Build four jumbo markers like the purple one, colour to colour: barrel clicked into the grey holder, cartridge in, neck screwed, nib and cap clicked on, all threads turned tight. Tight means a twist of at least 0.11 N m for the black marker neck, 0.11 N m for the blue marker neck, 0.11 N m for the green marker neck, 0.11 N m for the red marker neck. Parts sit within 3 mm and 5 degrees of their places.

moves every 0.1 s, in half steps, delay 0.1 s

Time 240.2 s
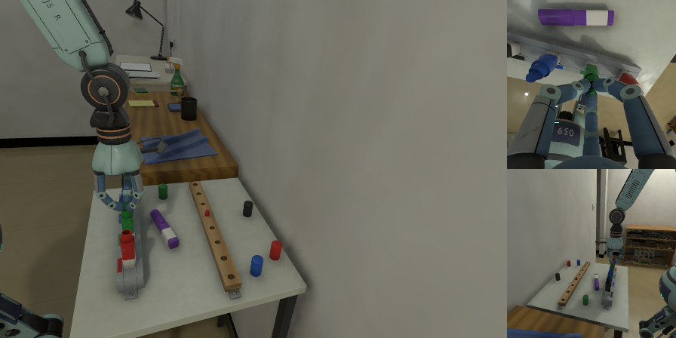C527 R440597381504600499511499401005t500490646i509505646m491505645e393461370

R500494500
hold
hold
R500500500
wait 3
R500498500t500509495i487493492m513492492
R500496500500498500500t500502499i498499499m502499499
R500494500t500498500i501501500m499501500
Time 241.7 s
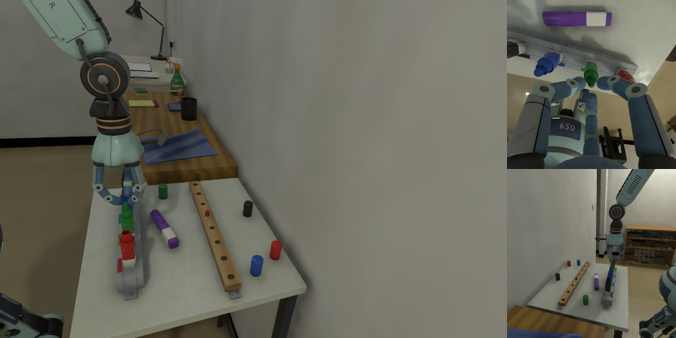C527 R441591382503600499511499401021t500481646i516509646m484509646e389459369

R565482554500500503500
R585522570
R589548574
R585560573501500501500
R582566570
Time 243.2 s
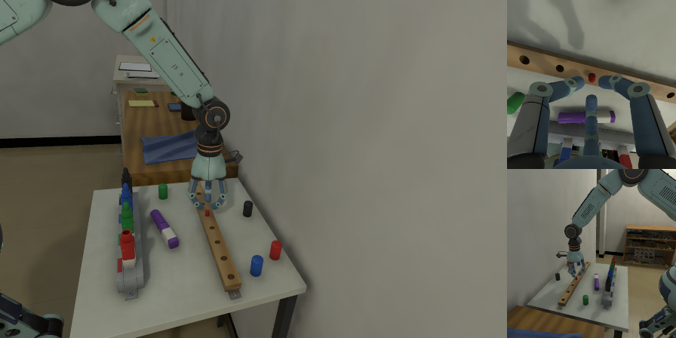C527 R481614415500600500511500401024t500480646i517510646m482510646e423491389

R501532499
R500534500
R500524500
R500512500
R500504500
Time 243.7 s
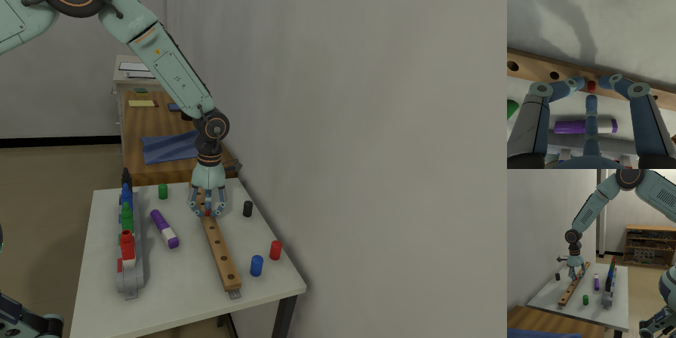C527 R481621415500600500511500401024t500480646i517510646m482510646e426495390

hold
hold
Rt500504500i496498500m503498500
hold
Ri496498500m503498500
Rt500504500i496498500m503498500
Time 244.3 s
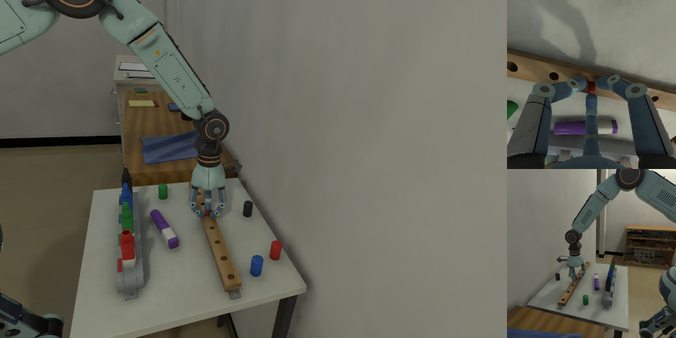C527 R481621415500600500511500401018t500483646i515508647m484509646e426495390

Ri496498500m503498500
Rt500504500i496498500m503498500
Rt500504500i496497500m504498500
Ri496497500
Rt500499500i499499499m501500500
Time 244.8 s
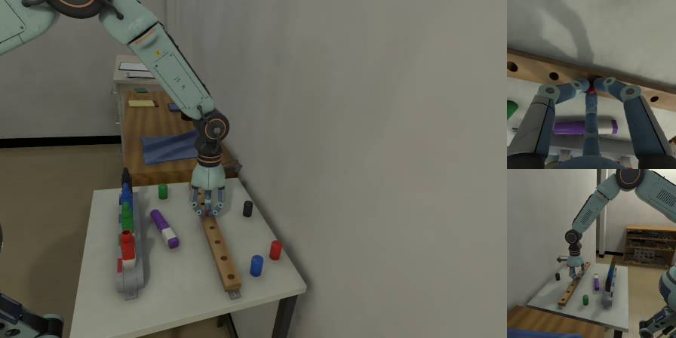C527 R481621415500600500511500401009t500488646i510506647m488507647e426495390

Rt500504497i493496495m506496496
Rt500509495i487493491m512493492
Rt500513493i484491489m515491490
Rt500512494i485492490
R500498500i485492491m514492492
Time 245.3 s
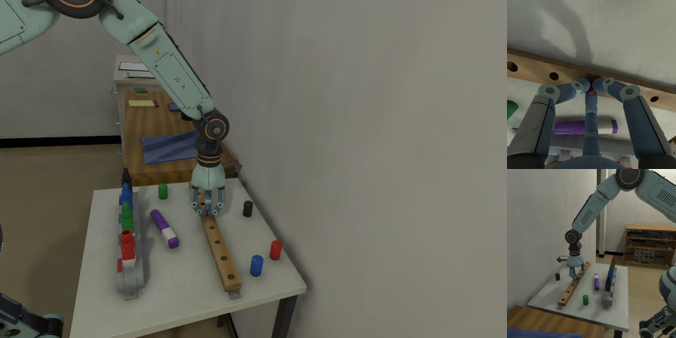C527 R481621415500600500511500401006t500489645i509505646m489506645e426495390

R500494500
R500482500
R498470496i486491491
R490456485
R481442468
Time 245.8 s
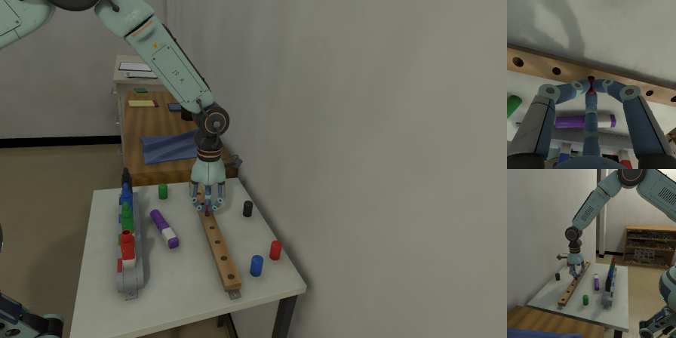C527 R480616414500600500511500401006t500489645i509505646m489506645e425493389

R465436444
R453440425
R447446416
R443452412500500503500
R443456409
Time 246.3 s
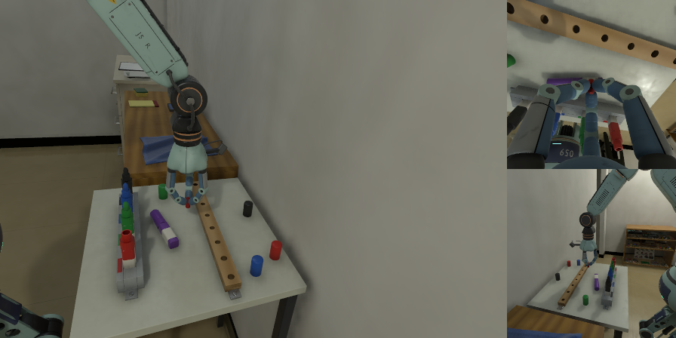C527 R469600396501600500511500401006t500489645i509505646m489506646e413476379

R443460406
R441464408
R442466411
R449476418
R458488432
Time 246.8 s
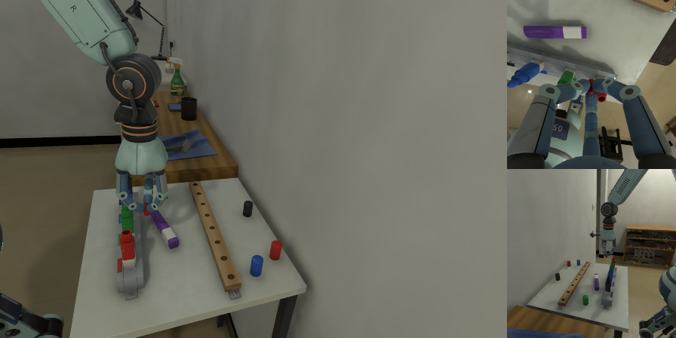C527 R453590372501600501511501401006t500489645i509505646m489506646e397462367

R472504454
R485512475
R494510489
hold
hold
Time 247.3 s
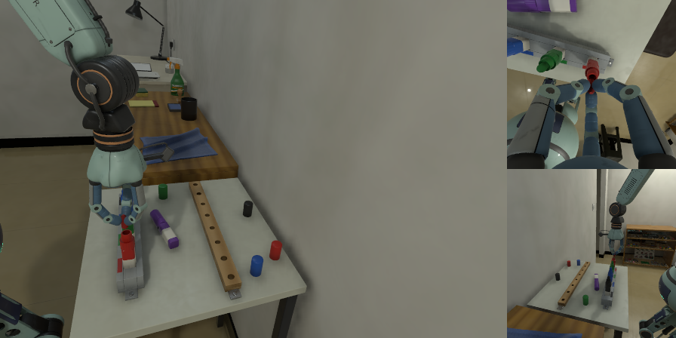C527 R447591363500600501511501401006t500489645i509505646m489506646e393460363

hold
R503506500499500501500
R504512498
R504512498
R503512500
R500512500
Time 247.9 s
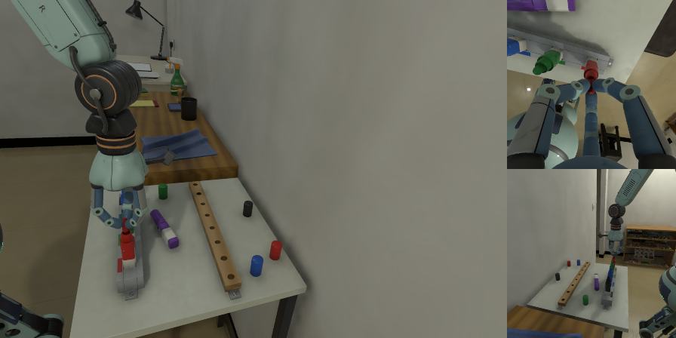C527 R448592363499600500511500401006t500489645i509505646m489506646e395461363

R500510500
R500506500
hold
hold
R499506501t500513493i484490489m517490489
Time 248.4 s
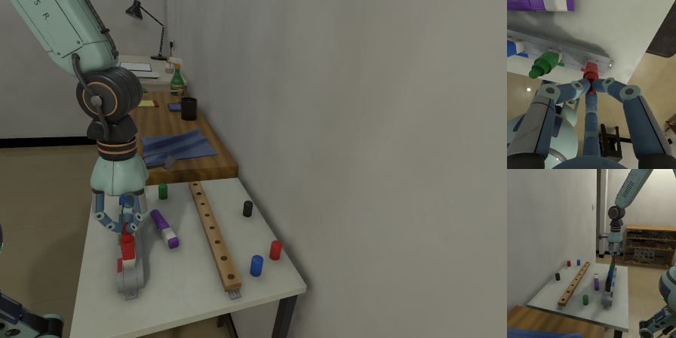C527 R448595363499600500511500401006t500489645i509505646m489506646e396462363

R499514501t500515492i482489488m519489488
R500518500m519489487
R500518500i481489487
hold
Ri480489486
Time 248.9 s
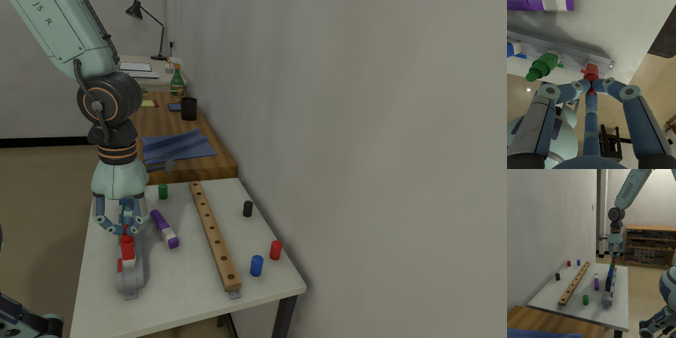C527 R448597363499600500511500401005t500489645i509505645m490506645e398463363

R499504501
R499496501
R500496500
hold
hold
Rt500508496i489494494m510494494
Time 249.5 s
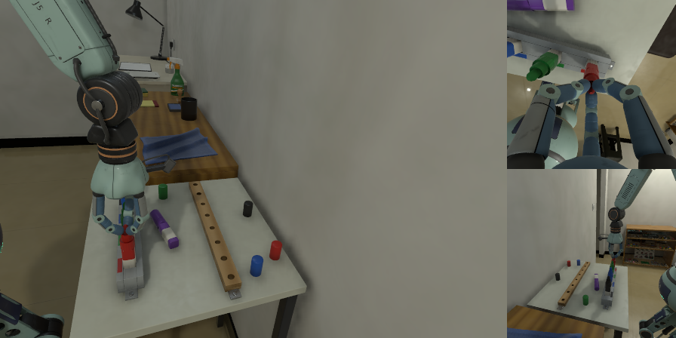C527 R448596363499600500511500401006t500489645i508505646m490506645e398463363

R500498500500498500500t500499500i499500500m501500500
R500496500t500498500i502501500m498501500
R500492500500502500500t500496500i503502500m497502500
R499482501t500490500i510506500m491505500
R500468503500496500500t500486500i513508500m488507500
R510450513500480500500t500489501i511506501m491505501
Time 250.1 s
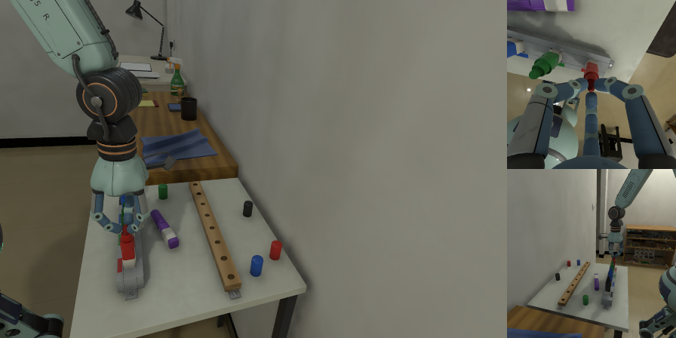C527 R448594363499600500511500401015t500484646i512508646m486508646e396462363

R525438526500466500500
R549454550500454500500
R571480573500446500500
R580506585500444500500
R580524585500446500500
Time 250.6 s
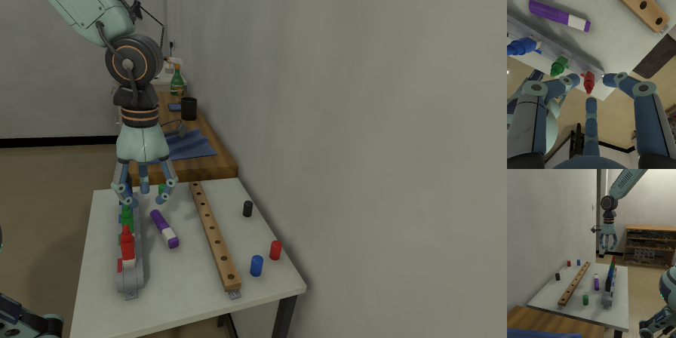C527 R458583373500600500544500410037t500473647i523513647m477513647e394461366

R578534583500444500500
R578542583501444499500
R574546579501446499500
R575548580501444499500
R574548579501444499500
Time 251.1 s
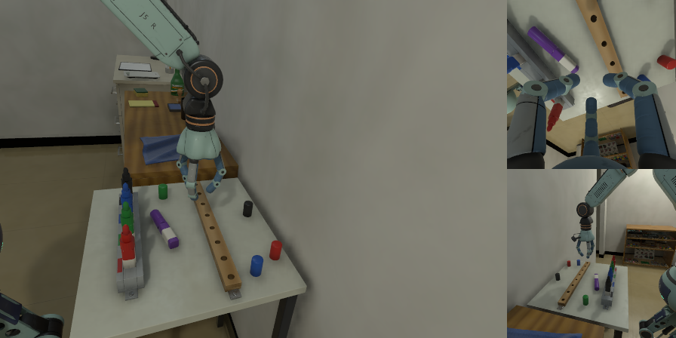C527 R479592396499600499583500445038t500473647i523513647m477513647e414476377

R575550578501446499500
R575550578501446499500
R574552576501444499500
R565550568501450499500
R554544557501458499500
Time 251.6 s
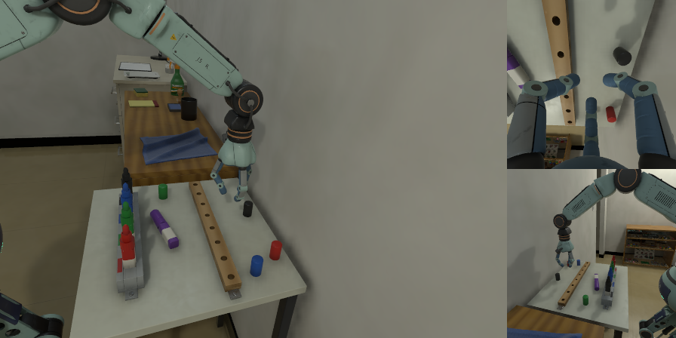C527 R500605418499600499600501495038t500473647i523513647m477513647e430500389

R538534539501470499500
R523526522501482499500
R510514510501490499500
hold
hold
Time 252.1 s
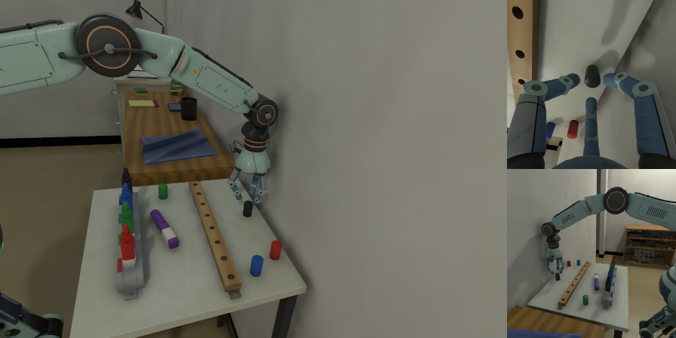C527 R509613427499600500598501520038t500473647i523513647m477513647e436518394

R501520499501502499500
R503538500
R500538500
R500526500
R500516500
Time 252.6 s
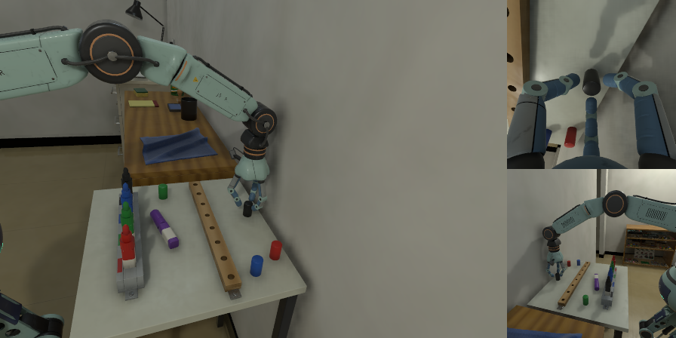C527 R509619427500600500598500519038t500473647i523513647m477513647e436521395

hold
R500500500
hold
Rt500505500i495497500m505498500
hold
Rt500505500i495497500m505498500
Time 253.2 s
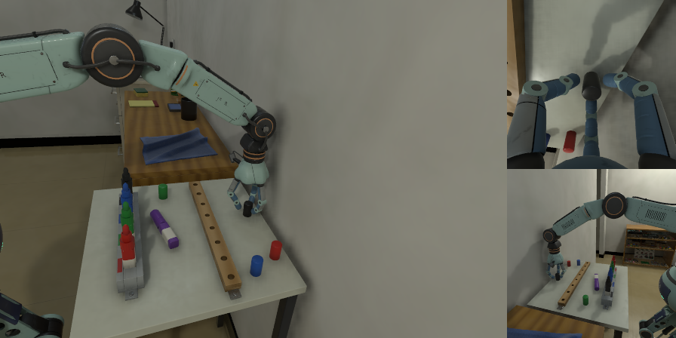C527 R509621427500600500598500519036t500474647i523513647m477513647e437522395

Rt500505500i495497500m505497500
Rt500505500i495497500m504497500
Rt500505500i495497500m505497500
Rt500506497i492495496m507496496
Rt500516492i479488487m520488488
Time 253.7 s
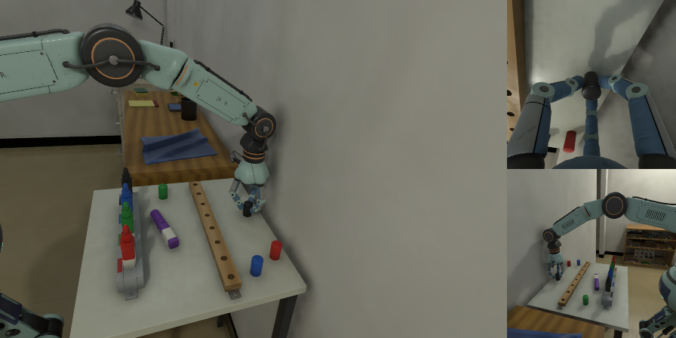C527 R509621427500600500598500519023t500480647i517510648m483510648e437522395

Rt500525485i469482476m530482477
Rt500526484i467482474m532481475
hold
R500498500i468482475
R500494500499498499500
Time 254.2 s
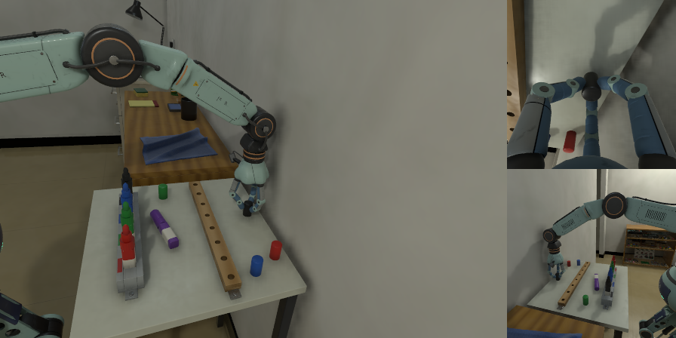C527 R509621427500600500598500519019t500483646i515509646m485510646e437522395

R496482499
R487470499500500500500
R465458497
R438446493
R413440489
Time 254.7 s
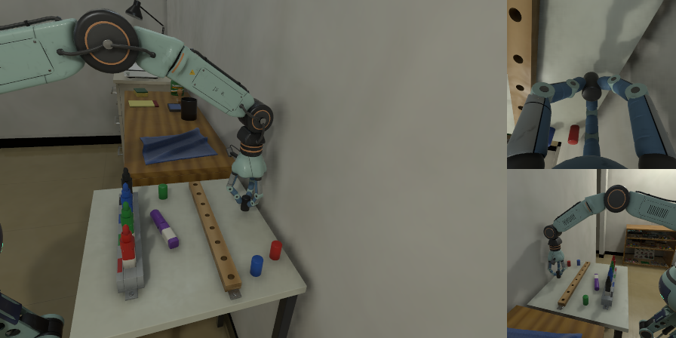C527 R505615427500600500598500520019t500483646i515509646m485510646e434513394

R398442488
R392448488
R389450488
R391452487
R388454487
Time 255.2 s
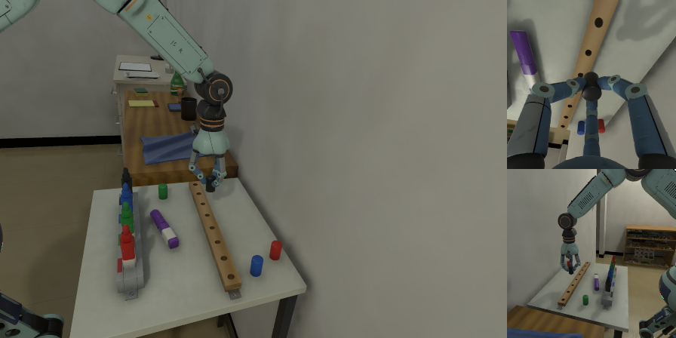C527 R478600424501600500598499520019t500483646i515509646m485510646e417484391

R388456487
R387458488
R384460488
R387464488
R397472489
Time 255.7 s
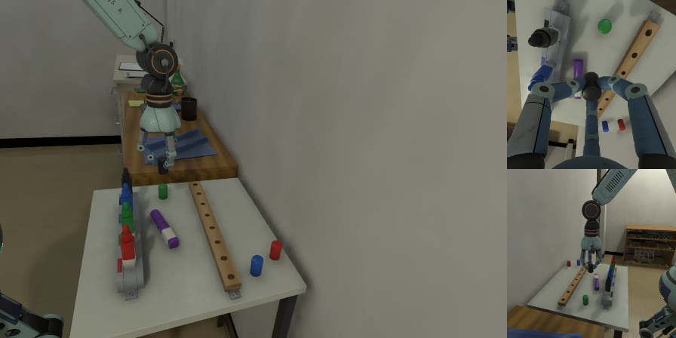C527 R446588420501600500598499520019t500483646i515509646m485510646e395465383

R412482491
R439496494
R465508497
R484510499
R496504502501500501500
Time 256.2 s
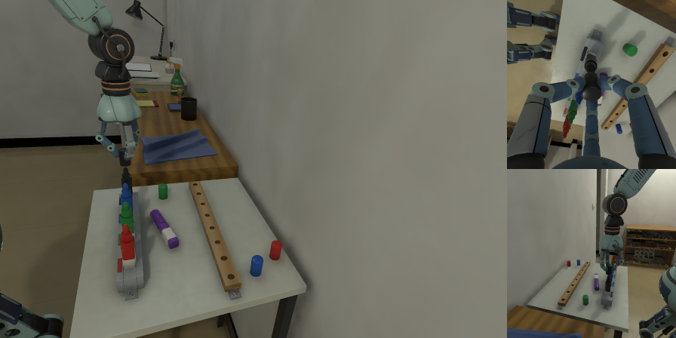C527 R426585418501600500598499520019t500483646i515509646m485510646e382458378

R500500500
hold
R501500501499500501500
R506506506496500507500
R511514508492500511500
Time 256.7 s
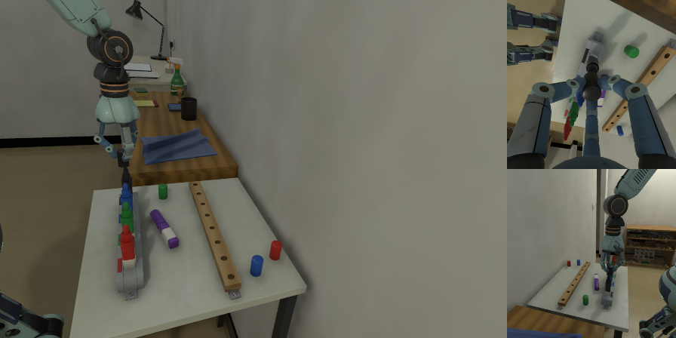C527 R425585418500600500598500520019t500483646i515509646m485510646e382458378

R511522508488500516500
R507524507488500516500
R504520504490500510500
R501516501494500506500
R500510500496500504500
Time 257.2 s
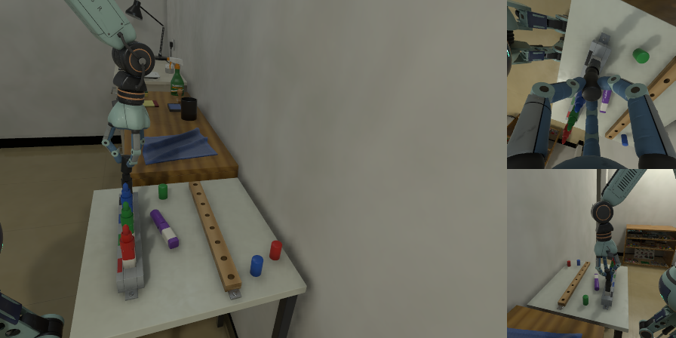C527 R427590419488599491597514519019t500483646i515509646m485510646e391464385

R500508500496500504500
R499504499494500506500
R497502497494500506500t500524486i467482474
R497504497499500501500
R496506496506500494500
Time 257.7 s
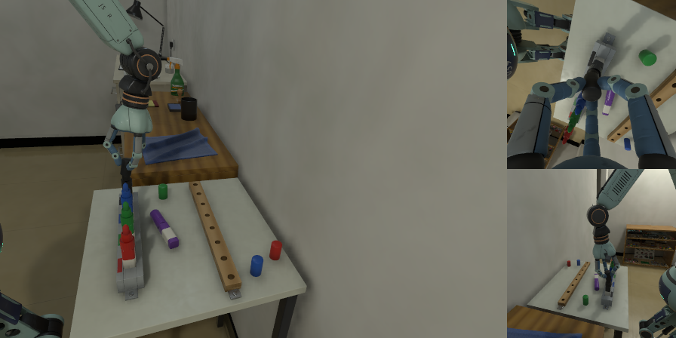C527 R427592419483598486596519518019t500483646i515509646m485510646e394466388

R494506494514500486500
R493504493519500480500
R494502494514500486500
hold
hold
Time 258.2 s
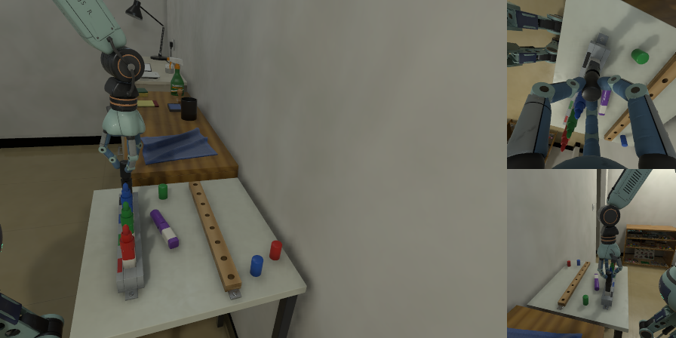C527 R426593418495600497598506520019t500483646i515509646m484510646e389462384

R499506499506500494500t500526484i465480470m534479471
R497512497510500487500t500528482i463479467m536478468
R496514496507500490500t500529481m537478467
R499516499
R500522500
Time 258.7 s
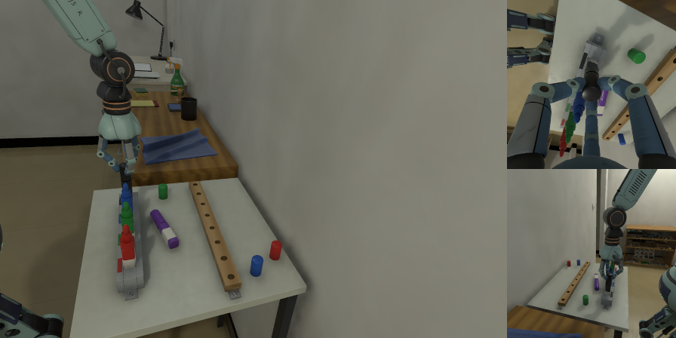C527 R426595418501600502598499520019t500483646i515509646m484509646e388462383

R500528500i463479467m536478468
R499526499t500529481i463478468
R499522499
R500510500
R499498499
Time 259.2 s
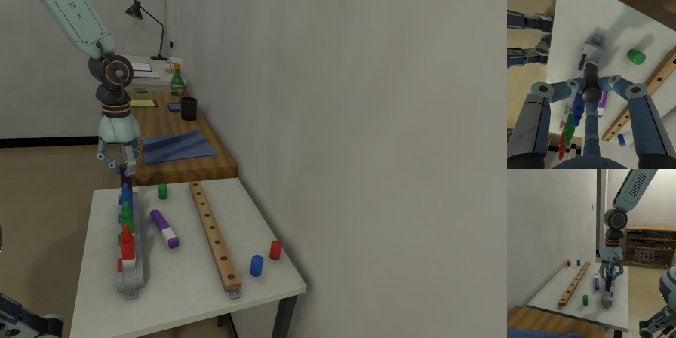C527 R426596418502600502598498520019t500483645i515509645m485509645e389462383

R499496499
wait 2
Rt500516492i479488487m521488488
Rt500501500i499500500m501500500
R500496500t500498500i502501500m499501500
R500494500t500496500i503502500m497501500
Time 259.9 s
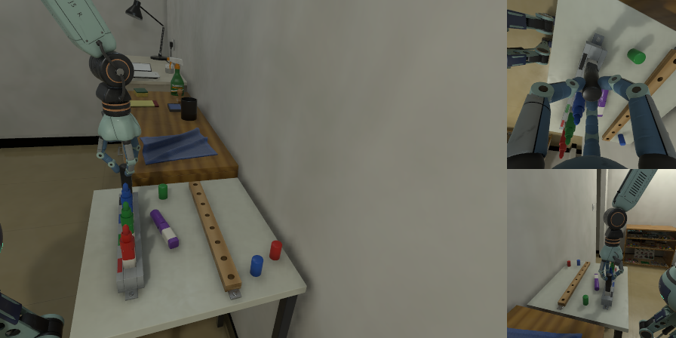C527 R426595418501600502598499520022t500482646i517510647m484511646e388462383

R500484500t500493500i506503500m495502500
R503468497500498500500t500492501i507504500m493503500
R514450491500490500500t500495501i505502500m495502500
R532438484500480500500i502501500
R563452469500474500500
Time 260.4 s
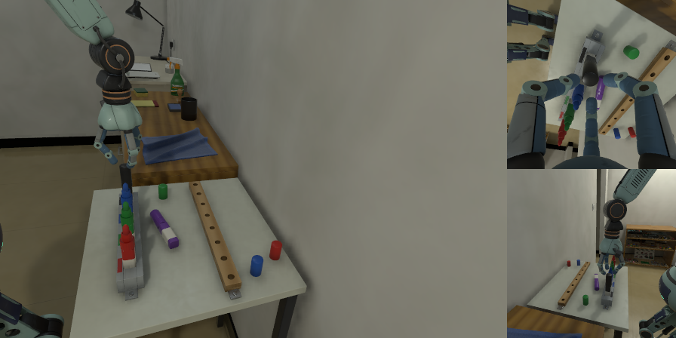C527 R428587417501600502597499525038t500473646i524514647m477513646e384459379

R590474456499472499500
R602496448497470500500
R605512445497468500500
R604524447499468499500
R602532448497468497500
